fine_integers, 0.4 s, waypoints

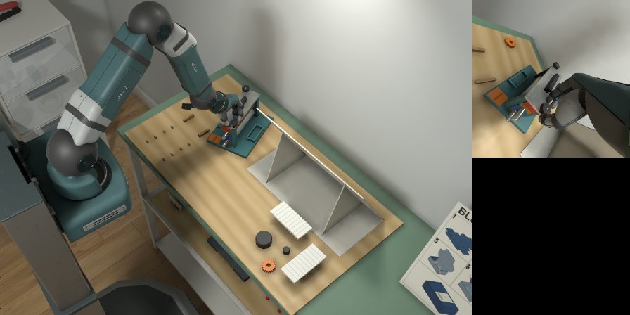R 575 116 143, 11 -19 -97, 88 48 1, 26, tips 15 25 124, 20 68 126, 4 63 125. Base. Camera -62 -895 1467, 33 52 -78, 83 -56 -2
57484,11557,14345,15004,25281,-1575,2574,1502,2485,12438,2040,6822,12612,434,6297,12543,0,0,0

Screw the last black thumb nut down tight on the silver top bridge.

57205,11512,13969,15045,25356,-1693,783,1518,2391,12404,2126,5673,12549,433,5864,12578,-4,0,2
